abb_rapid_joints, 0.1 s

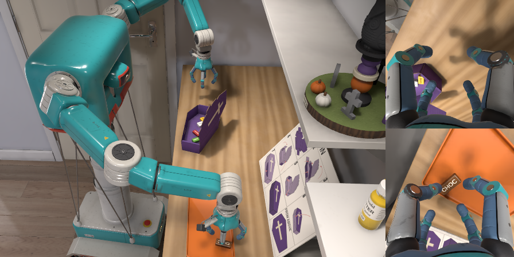R joints 67 54 -69 47 89 -80 -81, 574 -469 67, 0 0 -100, 6 100 0, 36, tips 0 -25 124, 34 0 123, 0 25 123, -45 0 123. L joints 100 67 -111 114 97 -59 -28, 420 276 119, 1 0 -100, -2 100 0, 70, tips 0 42 123, 41 0 124, 0 -42 123, -42 0 123. Torso joints 488. Base. Camera 558 -1050 998, -10 74 -66, 99 14 1
T_ROB_R: MoveAbsJ [66.9,54.4,-69.1,47.3,89.5,-79.6,-81.0], vmax, fine, tool0;
T_ROB_R: g_MoveTo 36.2;
T_ROB_R: Set_thumb [0.0,-24.6,123.5];
T_ROB_R: Set_index [34.5,0.0,123.1];
T_ROB_R: Set_middle [0.0,25.0,122.7];
T_ROB_R: Set_ring [-45.0,0.0,123.2];
T_ROB_L: MoveAbsJ [99.5,66.7,-111.0,113.7,97.4,-59.2,-28.2], vmax, fine, tool0;
T_ROB_L: g_MoveTo 70.1;
T_ROB_L: Set_thumb [0.0,41.6,123.5];
T_ROB_L: Set_index [41.5,0.0,123.6];
T_ROB_L: Set_middle [0.0,-41.8,123.1];
T_ROB_L: Set_ring [-42.2,0.0,123.2];
Set_torso [488.4];
Set_base [0.0,0.0,0.0];

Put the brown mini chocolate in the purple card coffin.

T_ROB_R: MoveAbsJ [66.4,51.3,-72.0,42.1,91.3,-76.3,-82.0], vmax, fine, tool0;
T_ROB_R: g_MoveTo 36.0;
T_ROB_R: Set_thumb [0.0,-24.4,123.5];
T_ROB_R: Set_index [34.2,0.0,123.0];
T_ROB_R: Set_middle [0.0,24.7,122.7];
T_ROB_R: Set_ring [-45.2,0.0,122.5];
T_ROB_L: MoveAbsJ [99.6,66.8,-111.0,113.8,97.5,-59.3,-28.2], vmax, fine, tool0;
T_ROB_L: g_MoveTo 70.3;
T_ROB_L: Set_index [41.4,0.0,123.7];
T_ROB_L: Set_middle [0.0,-42.2,123.1];
T_ROB_L: Set_ring [-42.2,0.0,123.1];
Set_torso [487.5];
